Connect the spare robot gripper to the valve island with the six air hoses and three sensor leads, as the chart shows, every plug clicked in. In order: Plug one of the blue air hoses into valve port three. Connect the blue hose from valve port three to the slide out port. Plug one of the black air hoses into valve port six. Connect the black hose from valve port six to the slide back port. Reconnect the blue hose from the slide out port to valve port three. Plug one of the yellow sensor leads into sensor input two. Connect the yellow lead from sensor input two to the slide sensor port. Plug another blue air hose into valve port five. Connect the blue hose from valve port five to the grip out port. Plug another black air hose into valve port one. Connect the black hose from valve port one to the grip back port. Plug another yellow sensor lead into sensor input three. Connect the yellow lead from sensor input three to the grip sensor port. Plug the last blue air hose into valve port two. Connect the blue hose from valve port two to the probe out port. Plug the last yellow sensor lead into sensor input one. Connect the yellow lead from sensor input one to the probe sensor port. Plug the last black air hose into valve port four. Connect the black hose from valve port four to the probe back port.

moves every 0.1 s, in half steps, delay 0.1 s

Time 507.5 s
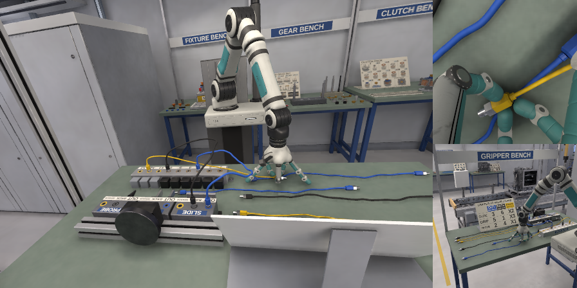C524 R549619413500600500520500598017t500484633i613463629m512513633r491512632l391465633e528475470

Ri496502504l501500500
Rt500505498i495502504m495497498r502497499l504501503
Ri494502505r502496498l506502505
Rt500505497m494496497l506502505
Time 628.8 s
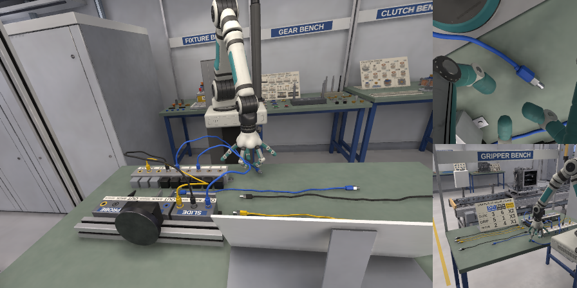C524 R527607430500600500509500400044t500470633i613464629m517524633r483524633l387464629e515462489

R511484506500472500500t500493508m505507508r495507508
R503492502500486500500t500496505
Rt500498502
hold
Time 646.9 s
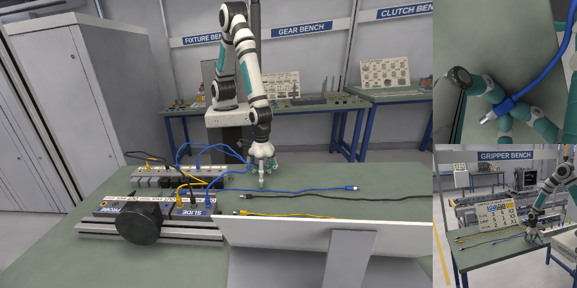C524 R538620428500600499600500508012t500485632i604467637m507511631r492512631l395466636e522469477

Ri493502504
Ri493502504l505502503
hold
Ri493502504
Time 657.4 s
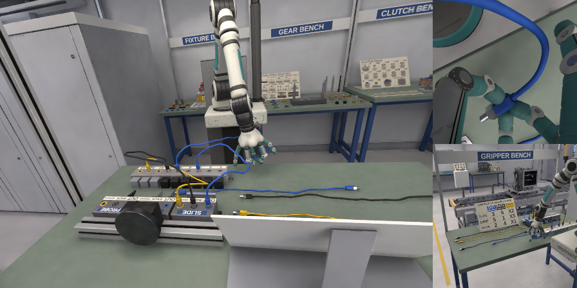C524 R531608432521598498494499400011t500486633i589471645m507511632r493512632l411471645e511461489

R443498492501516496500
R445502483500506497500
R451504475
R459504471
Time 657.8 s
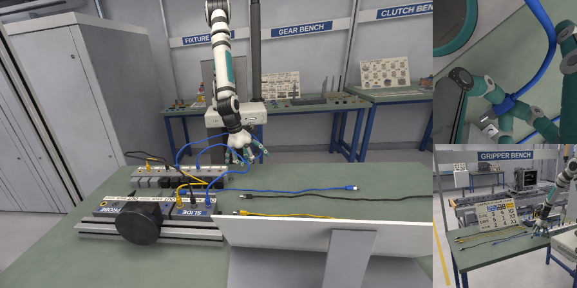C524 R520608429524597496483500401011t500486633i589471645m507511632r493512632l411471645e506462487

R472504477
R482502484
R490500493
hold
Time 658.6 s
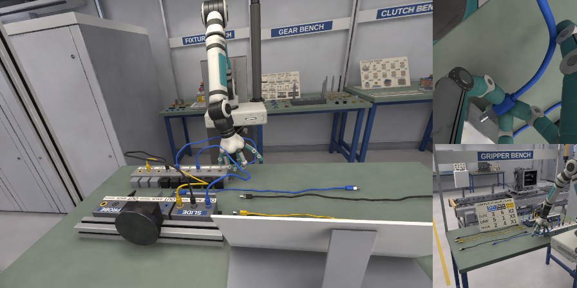C524 R514609425524597496484500401011t500486633i589471645m507511632r493512632l411471645e505464484

R494516508501500506500
R487516510
R478508509500502503500
R478500506
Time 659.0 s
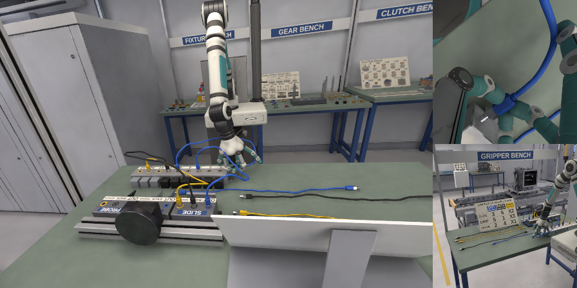C524 R512612426521598496483500401011t500486633i589471645m507511632r493512632l411471645e504465482

R487496500500500500500
R492492497
R491488496500500497500
R490484497
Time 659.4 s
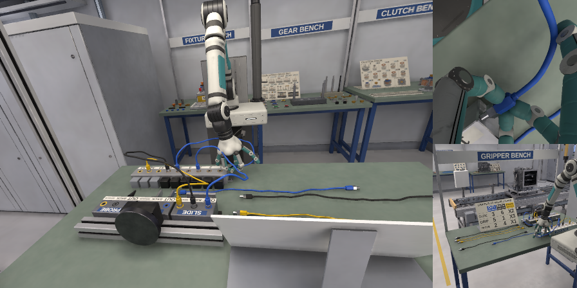C524 R511611426521598497483500401011t500486633i589471645m508511632r494511632l411471645e504464483

R488480496
R490484497500500497500
hold
hold
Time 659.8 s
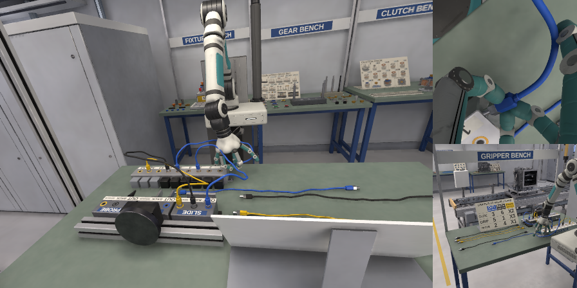C524 R510609425522597497483501401011t500486633i589471645m508511632r495512632l411471645e503464484

hold
hold
hold
hold
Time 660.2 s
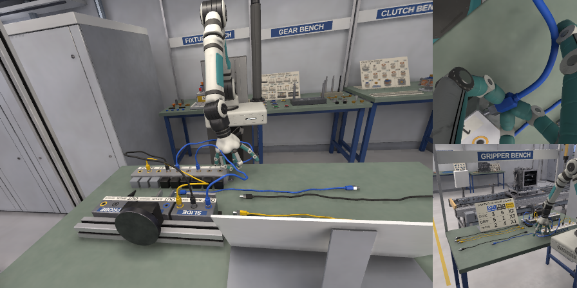C524 R510609425522597497483501401011t500486633i589471645m508511632r496511632l411471645e503464484

hold
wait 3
R493494502498500499500
R492492501
R492490501
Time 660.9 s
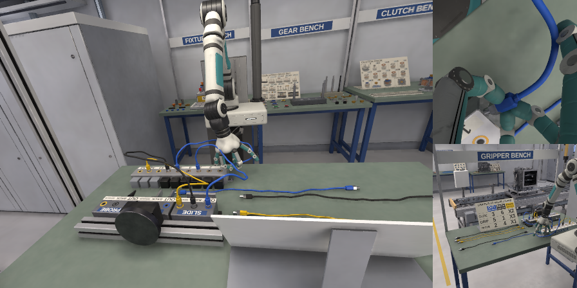C524 R509608425523597496483500401011t500486633i589471645m508511632r496512632l411471645e503463485

R492490501
R492492501
hold
hold
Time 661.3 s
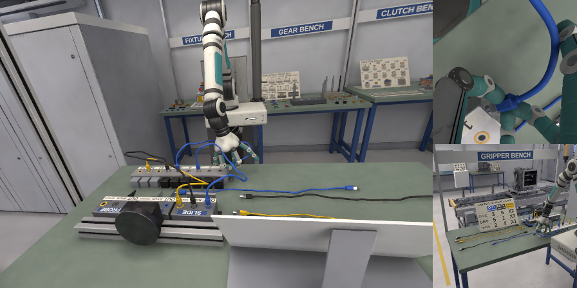C524 R509607425523597496483500401011t500486633i589471645m508511632r496512632l411471645e503463486

hold
hold
hold
hold
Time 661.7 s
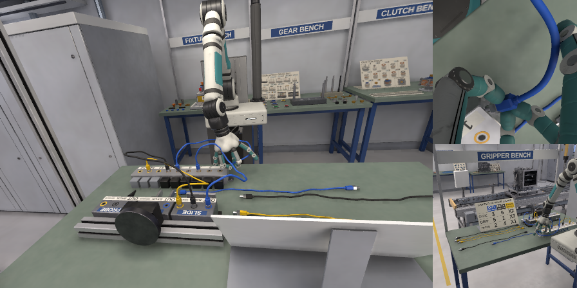C524 R509607425523597496483500401011t500486633i589471645m508511632r496512632l411471645e503463486

R490492500
R486488499498500499500
R484486498
R484490498
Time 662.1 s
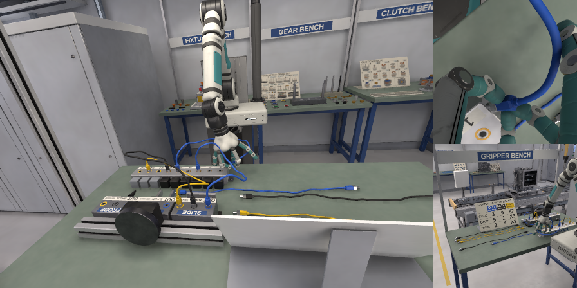C524 R507606425524597496483500401011t500486633i589471645m508511632r496512632l411471645e502463487

R487494498
R493496500
hold
hold
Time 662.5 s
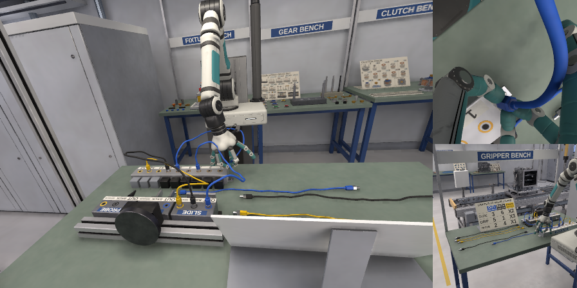C524 R506605424523597496483500401011t500486633i589471645m508511632r496512632l411471645e502463487

hold
hold
hold
hold
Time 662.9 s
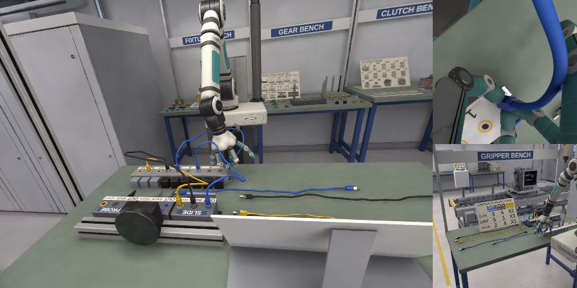C524 R506605424523597496483500401011t500486633i589471645m508511632r496512632l411471645e502463487

hold
hold
R500496503500500497500
R506494505
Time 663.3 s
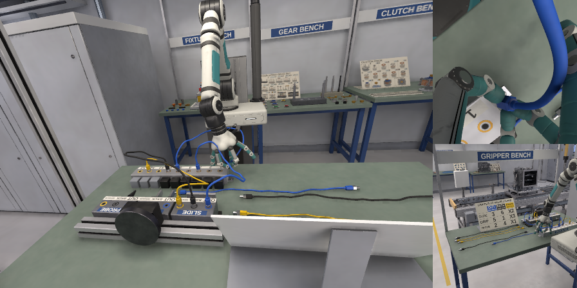C524 R507605424524597496483500401011t500486633i589471645m508511632r496512632l411471645e502463487

R515490514500500497500
R522482524499500494500
R524470538500500487500
R523456545497500480500
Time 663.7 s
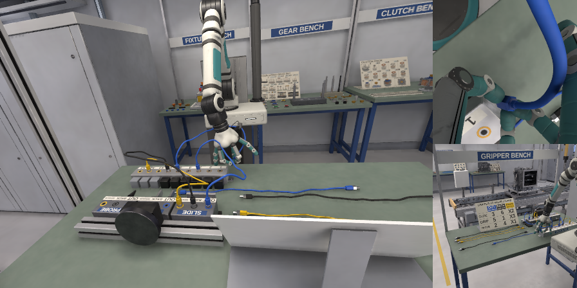C524 R511601429528596495483500401011t500486633i589471645m508511632r496512632l411471645e503460493

R518440546497500475500
R509428542496500472500
R493418535496500472500
R481412528495500476500
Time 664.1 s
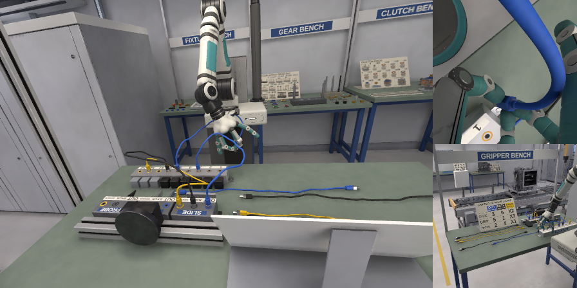C524 R514587437546589492483500401011t500486633i589471645m508511632r496512632l411471645e504456509

R467410520498498483500
R456410512
R446412505501500498500
R443416499501504498500
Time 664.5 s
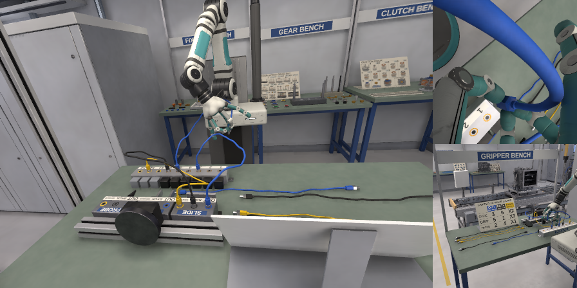C524 R506567440552585490483499401011t500486633i589471645m508511632r496512632l411471645e508455521

R439424491503510500500
R433436479502518501500
R428450463500526503500
R423462452500534503500
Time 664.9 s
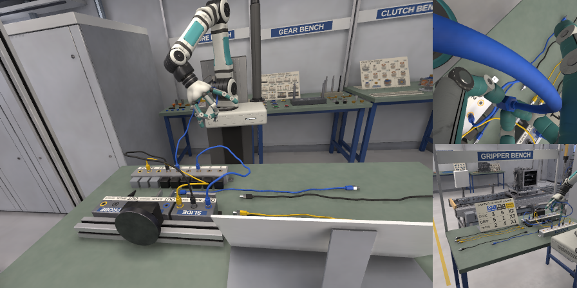C524 R492553436550585484470500404011t500486633i589471645m508511632r495512632l411471645e508455523

R421468445502540501500
R422472441500542500500
R428476436498542499500
R437480430496542499500
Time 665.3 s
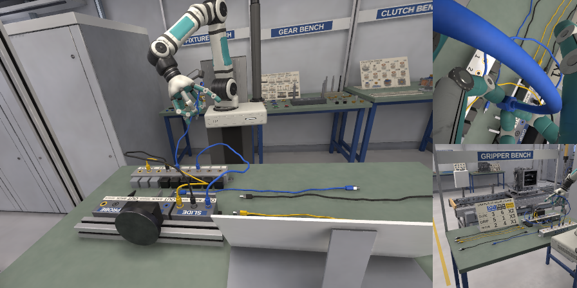C524 R475547422543585471443500418011t500486633i589471645m508511632r495512632l411471645e504455517

R448488420496542499500
R455494413494542498500
R462498408492542497500
R464498408491540496500
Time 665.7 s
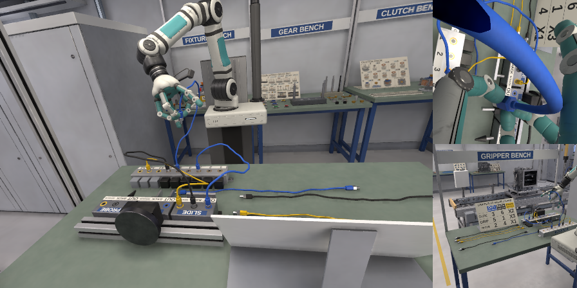C524 R464546404533583456421499439011t500486633i589471645m508511632r495512632l411471645e498457509

R466502409489540494500
R466506409489540494500
R468518413488536496500
R472530418488530496500
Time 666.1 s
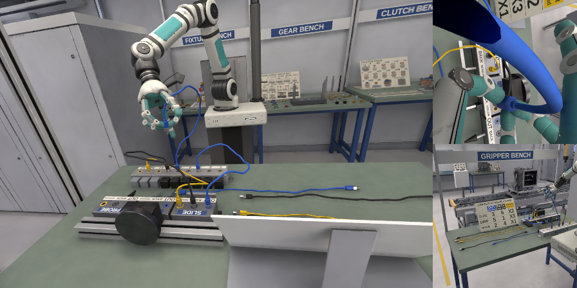C524 R456547383523579442407500463011t500486633i589471645m508511632r495512632l411471645e493459499

R474544425488526496500
R475554433490522497500
R481564448491516498500
R488570466493512500500
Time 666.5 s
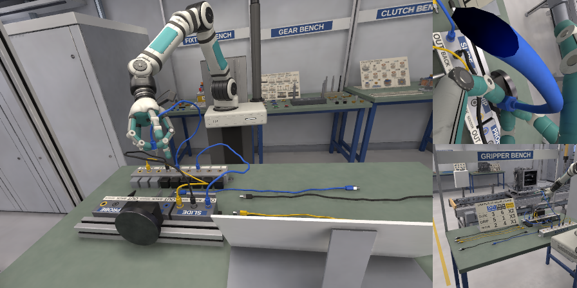C524 R451559369515574435402501479011t500486633i589471645m508511632r495512632l411471645e487465487

R494576485494508501500
R500580500
R502582507
R502578507
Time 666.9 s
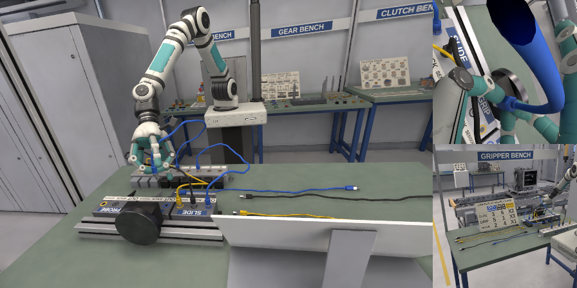C524 R450576367513573433402500482011t500486633i589471645m508511632r495512632l411471645e483470480

R500572503
R500564503
R502552504
R502542504
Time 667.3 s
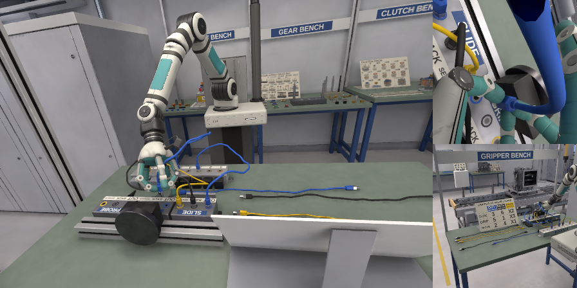C524 R450590367513573432402500482011t500486633i589471645m508511632r495512632l411471645e480475474

R500528503
R500514500
R500504500
hold
